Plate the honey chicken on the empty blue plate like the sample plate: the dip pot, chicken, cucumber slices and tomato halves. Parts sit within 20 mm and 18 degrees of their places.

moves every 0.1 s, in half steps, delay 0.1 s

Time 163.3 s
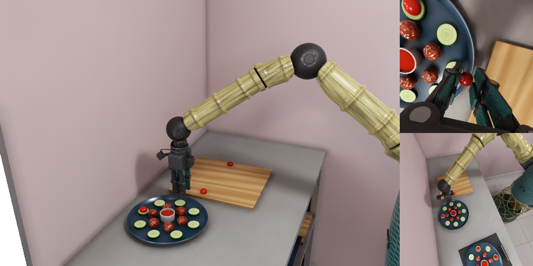C523 R478688572500600500541500591024e584573576

R496504484
hold
R500498500
hold
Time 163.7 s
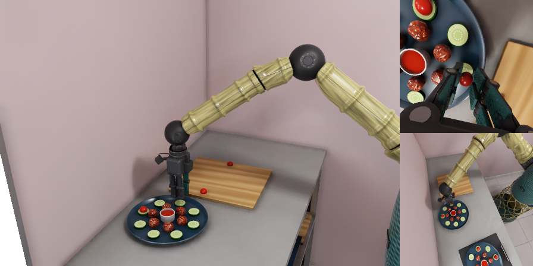C523 R477689569500600500541500591024e583573574

R498506496
R498518492
R498526490
R500528494
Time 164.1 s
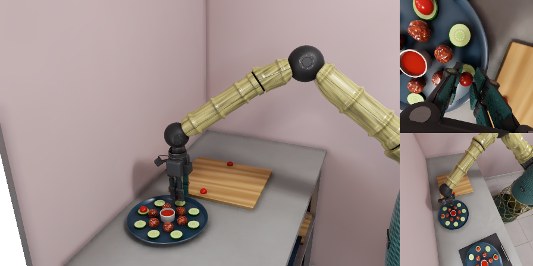C523 R477692567500600500541500591024e581575573

R500522500
R500514502
R500508500
hold
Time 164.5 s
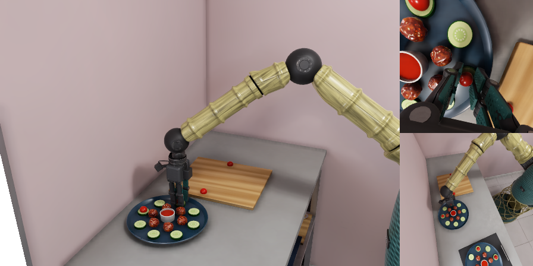C523 R477696567500600500541500591024e580576573

hold
hold
R500500500500500500508
hold
hold
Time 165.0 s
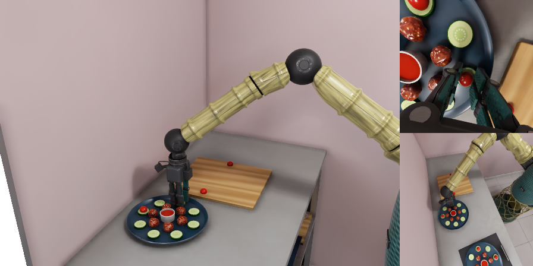C523 R477696567500600500541500591031e580576573

hold
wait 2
R500468500
R504440504
R523442531
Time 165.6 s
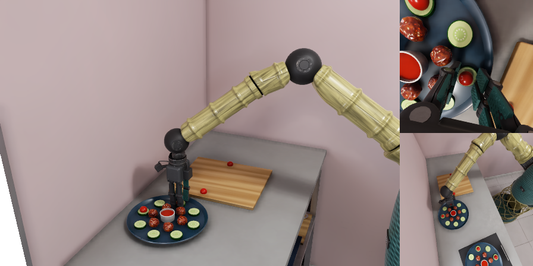C523 R477694567500600500541500591032e580575573

R544466561e545472543
R558484586e552476559
R562488592e554478560
R564490590e556482558
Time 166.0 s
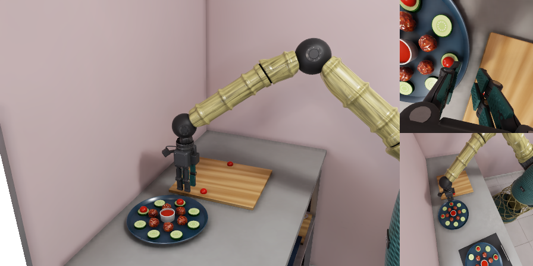C523 R485685579500600500541500591032e590569580

R566492592e557486556
R565496594e557488554
R565498596e555492554
R564500592e555494554
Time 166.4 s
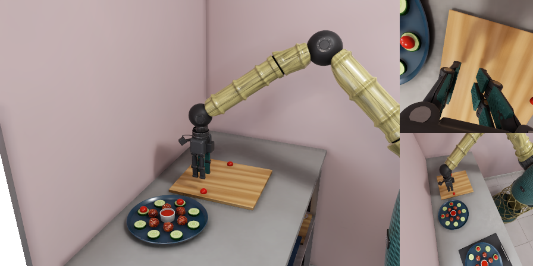C523 R498684599500600500541500591032e602565593

R564500592e555498552
R564502592e555500550
R564504592e555504548
R565508594e553508547
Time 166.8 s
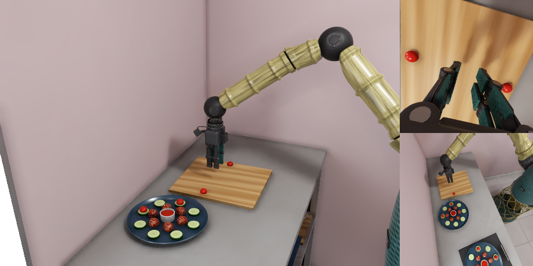C523 R512684619499600500541500591032e614565604

R562512588e549510545
R550512571e539510537
R535514549
R517508524
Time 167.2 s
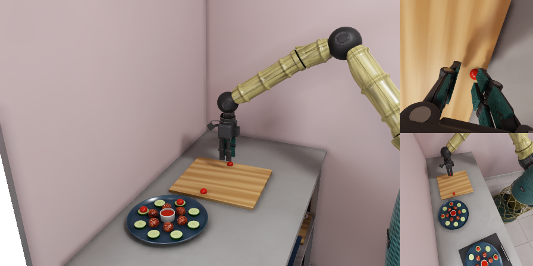C523 R524686638500600500541501591032e625567614

hold
hold
hold
R500516500500500500505
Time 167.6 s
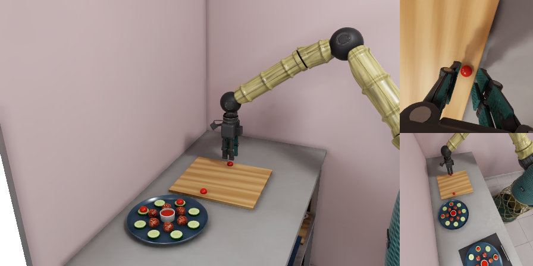C523 R527687641500600500541500591032e627567616

R500532500
R498540500
R498536500
R500524500
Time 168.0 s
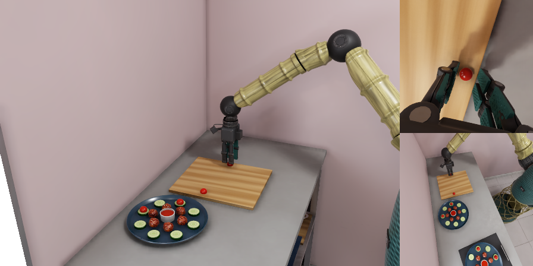C523 R526693641500600500541500591037e624570616

R502514498
R500506498
hold
hold
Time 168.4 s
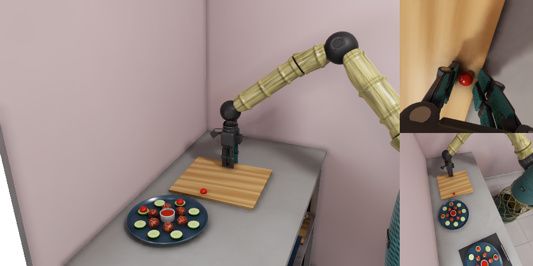C523 R527697642500600500541500591037e623571617

R500500498500500500485
hold
hold
R500500500
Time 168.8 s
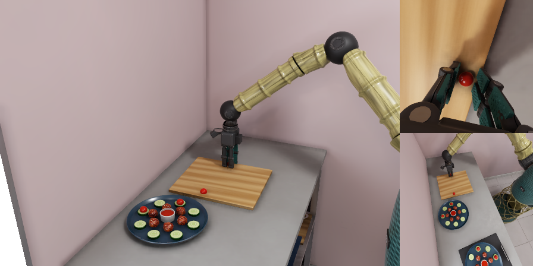C523 R526697641500600500541500591025e623571617

R500492500
R500466500
R498442494e518478492
R493450478e510478486
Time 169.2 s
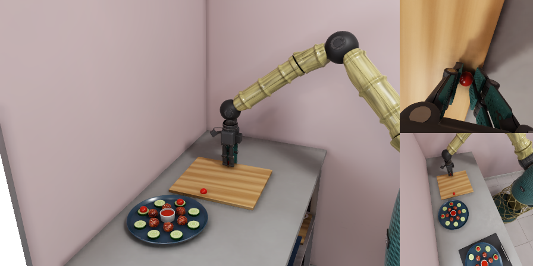C523 R526694642500600500541500591024e624570616

R487470462e495482480
R480484441e483482472
R474484425e477478463
R470484409e471478457
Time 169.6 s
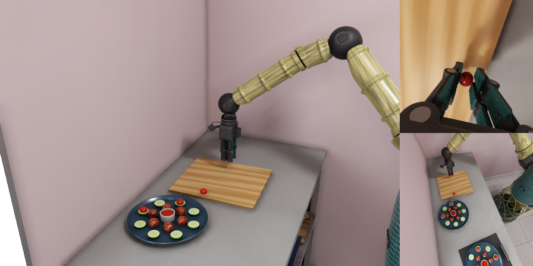C523 R524687634500600500541500591024e624565612

R467486401e467478453
R465490401e465482451
R465492401e465484451
R467494399e463486451
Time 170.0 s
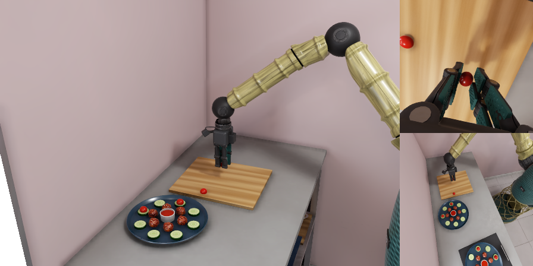C523 R517684614500600500541500591024e617561602

R465494399500500500500e463488451
R465498399e461490449
R465500399e461494447
R467500399e461496447
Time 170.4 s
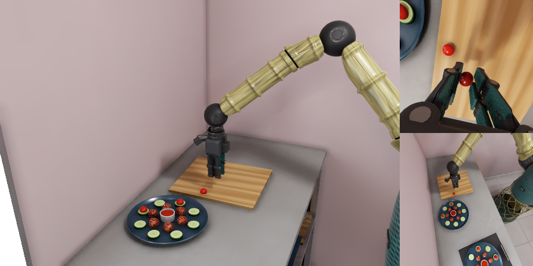C523 R510683592500600501541499591024e609558591

R467502399e461498447
R467502401e461498445
R467504401e462502443
R465506399e462506443
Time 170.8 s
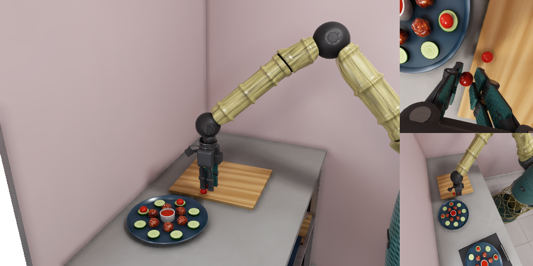C523 R502684568500600500541500591024e599557575

R467508403e461508445
R468510409e463508447
R472510419e467510453
R476512433e473512461
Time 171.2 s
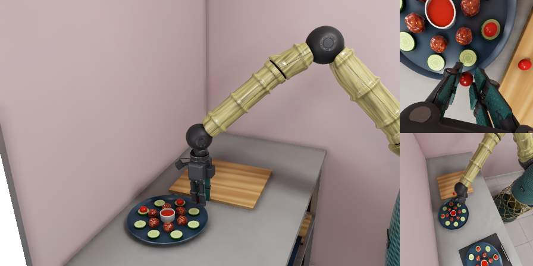C523 R496685550500600500541500591024e592558566

R481512445e477512467
R487512458e483510476
R491510470e486508484
R494506486e492504492
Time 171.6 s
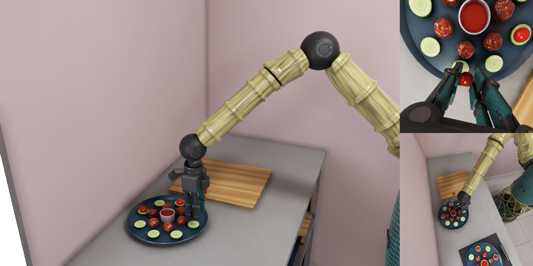C523 R492688537500600500541500591024e587561558

Re498502500
hold
hold
R496510498
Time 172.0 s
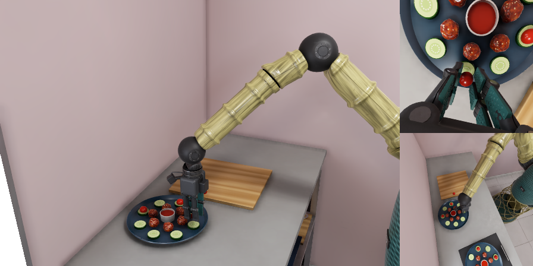C523 R491689535500600500541500591024e586561557

R494524498
R494530498
R498526500
R502518500
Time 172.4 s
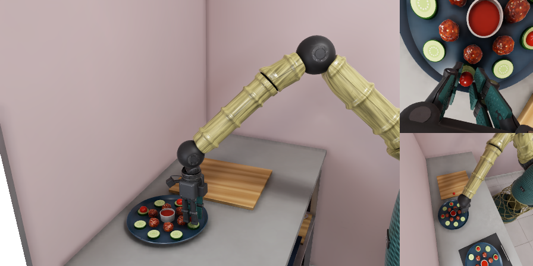C523 R490694535500600500541500591024e583564556

R502510498
R500504498
hold
R500500500
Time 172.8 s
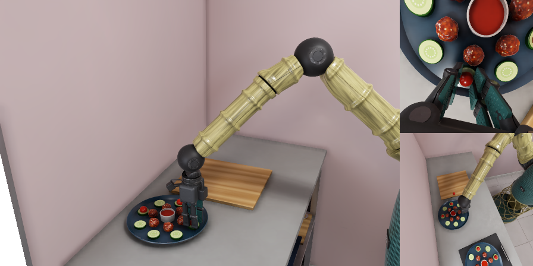C523 R490696535500600500541500591024e583565556

hold
R500500500500500500513
hold
hold
hold
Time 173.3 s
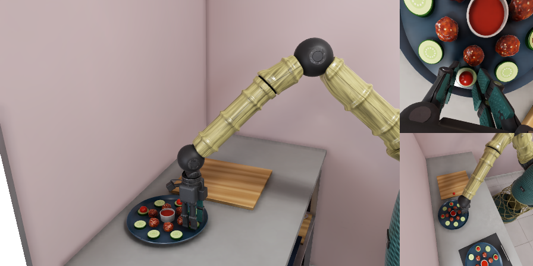C523 R490696535500600500541500591037e583565556

hold
hold
R500468498
R502440504
R507442536e531476527
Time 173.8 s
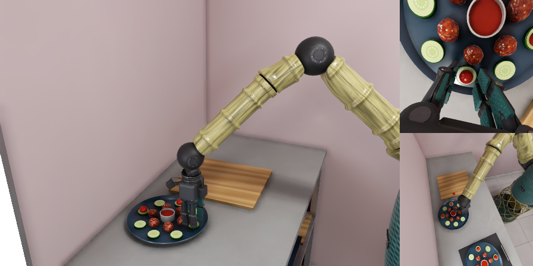C523 R490692535500600500541500591037e584564556

R514466574e531488551
R515484602e530494563
R517490609e528498565
R519494609e528502565
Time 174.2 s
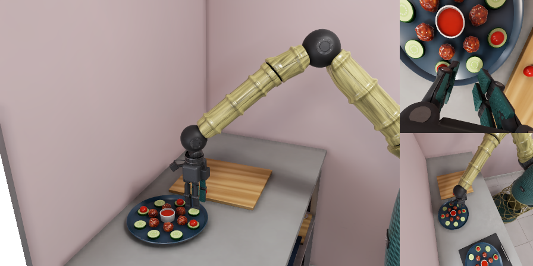C523 R492685552500600500541500591037e591560565

R519500609e526506563
R519506611e526510563
R519510607e522514559
R516514586e517514546
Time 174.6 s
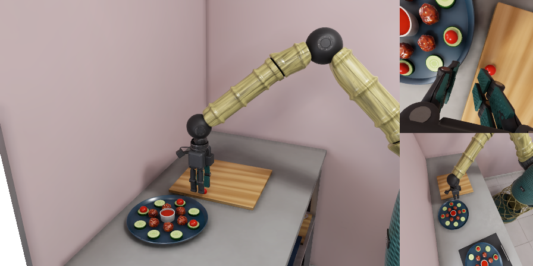C523 R496685575500600500541500591037e596561579

R510516560e509512530
R505510530e504506514
Re500502502
hold
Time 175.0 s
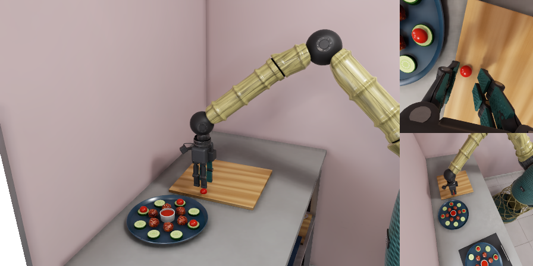C523 R498687587500600500541500591037e599564587

hold
R500516498
R498532500
R498540500
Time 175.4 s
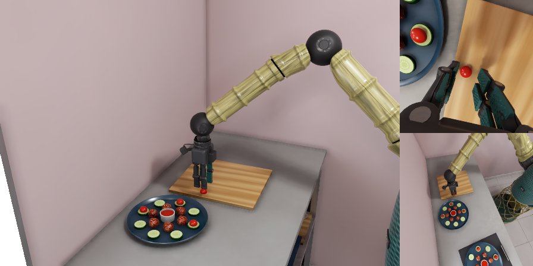C523 R498689586500600500541500591037e598564587

R500536498
R502524498
R500514498
hold
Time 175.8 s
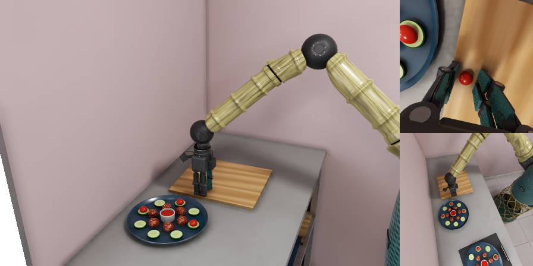C523 R498696586500600500541500591037e595568587

R500502500
hold
hold
R500500500500500500485
hold
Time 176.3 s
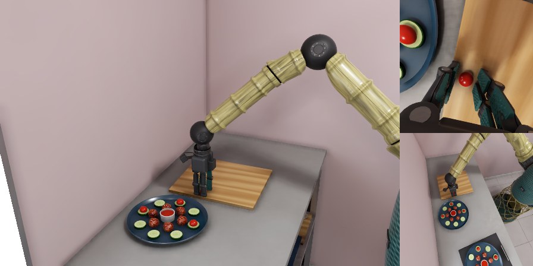C523 R498697586500600500541500591037e595568587

hold
hold
R500494498
R500468498500500500497
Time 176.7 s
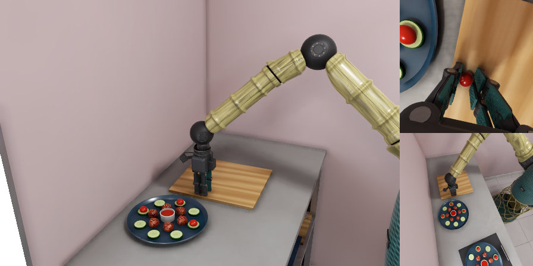C523 R498697587500600500541500591024e595568587

R498444494e520476497
R479446467e503482480
R460468435e477496459
R444488412e459508445
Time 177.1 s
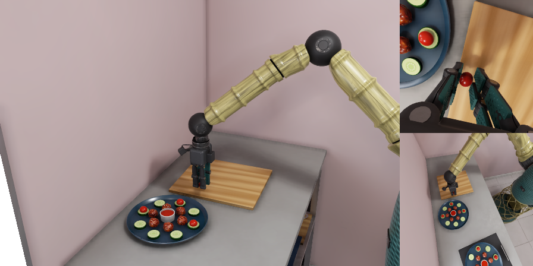C523 R495687582500600500541500591024e597564585

R441492406e454512441
R441492406e452516439
R439494404e452520439
R439500402e452524439
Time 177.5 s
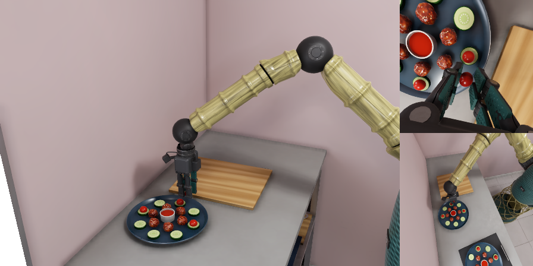C523 R483685562500600500541500591024e587567573

R439500404e454526439
R441502404e454532439
R441504404e456536439
R441508406e456540437
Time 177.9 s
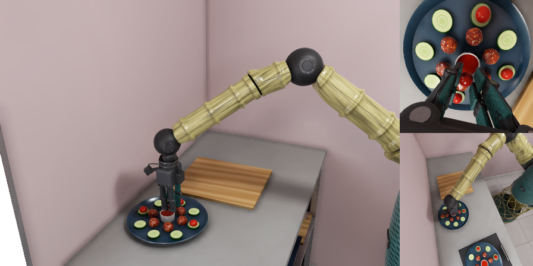C523 R470686541501600500541500591024e577573559

R442510408e456544437
R454512425e465540449
R467512447502500502500e475532465
R483506474e486516484
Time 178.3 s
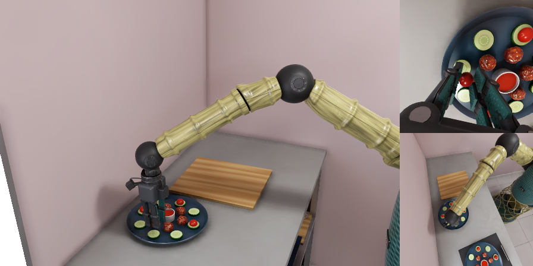C523 R458688522501600501541499591024e567584544

Re496504496
R500500500
hold
hold
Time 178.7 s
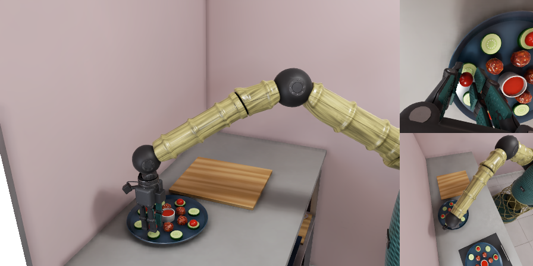C523 R458689521500600501542499591024e566584543

hold
R502510504
R502524506
R500530506
R500526502
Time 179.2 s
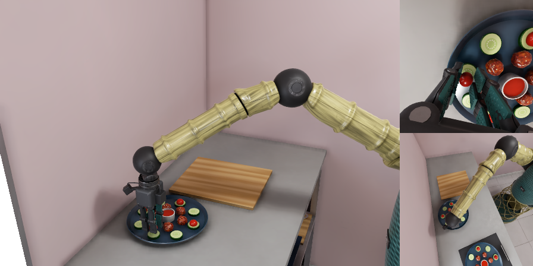C523 R458691522500600501541500591024e566585544

R500518500
R502512498
R500506500
hold
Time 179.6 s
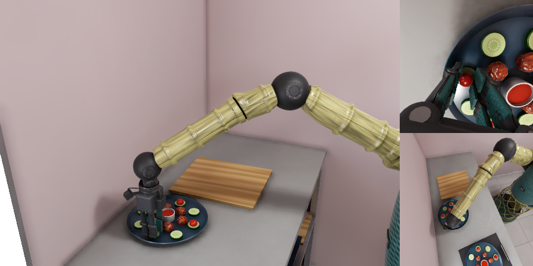C523 R458695522500600501541500591024e565587544

hold
hold
R500498500498500500511
hold
R502500500500500500500
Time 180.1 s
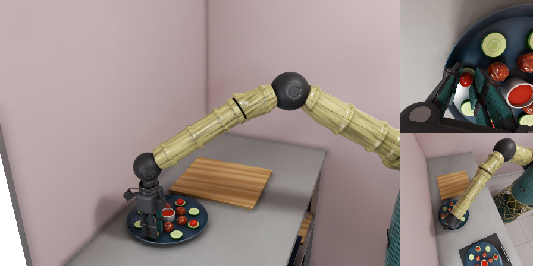C523 R458696522500600500541500591025e565587544

hold
hold
hold
hold
hold
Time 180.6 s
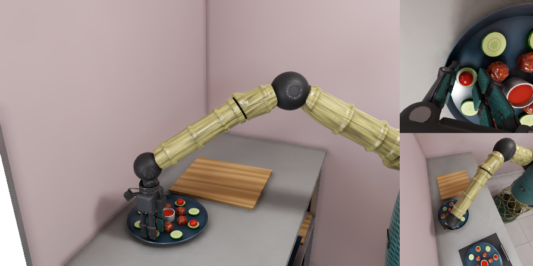C523 R458696522500600500541500591035e565587544

R500468500
R502436502
R518412510
R539408521
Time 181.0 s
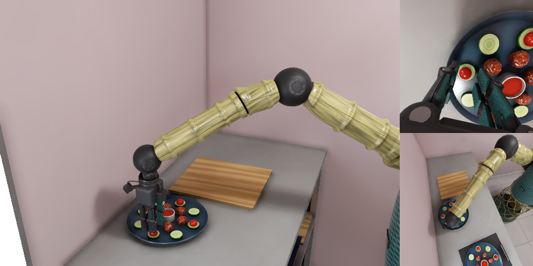C523 R458687523500600500541500591035e566584544

R559414536
R571424544
R577432546e571426546
R579436546
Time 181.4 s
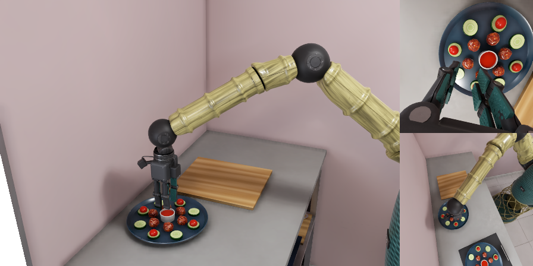C523 R473668532499600500541500591035e583564552

R575440546
R567446540
R551460529
R535472521
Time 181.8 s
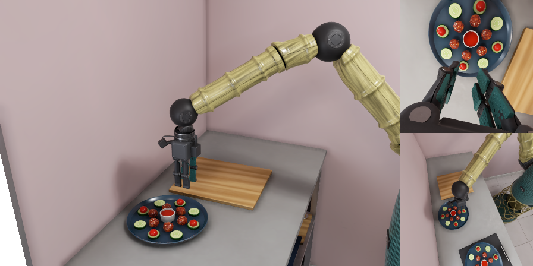C523 R486657539499600500541500591035e594554558

R518486512
R506496504
hold
hold
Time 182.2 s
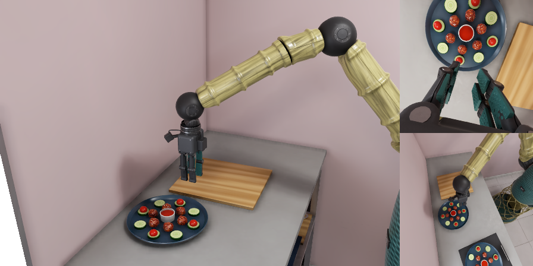C523 R490655542500600500541500591035e599550560

hold
hold
hold
hold
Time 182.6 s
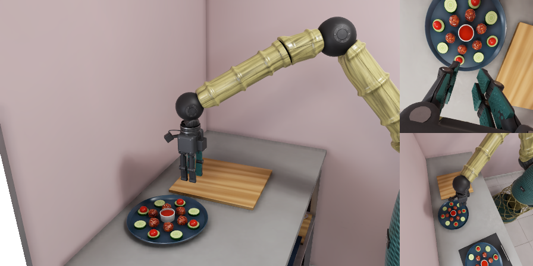C523 R490655542500600500541500591035e599550560

hold
hold
hold
hold
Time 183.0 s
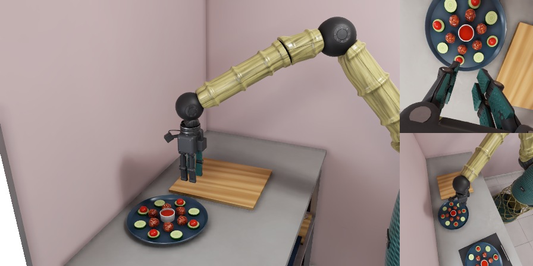C523 R490655542500600500541500591035e599550560

done
